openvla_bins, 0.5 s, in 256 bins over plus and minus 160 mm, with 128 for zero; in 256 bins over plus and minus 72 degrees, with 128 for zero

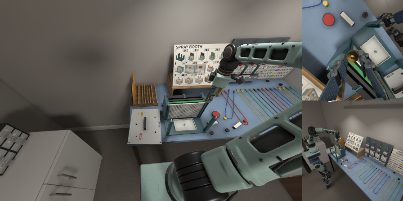R 353 -17 665, 1 66 75, -36 70 -61, 28. Base. Head -5 49. Camera 728, 0 -66 -75

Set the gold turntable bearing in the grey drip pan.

52 175 117 128 102 100 0 128 128 128 128 128
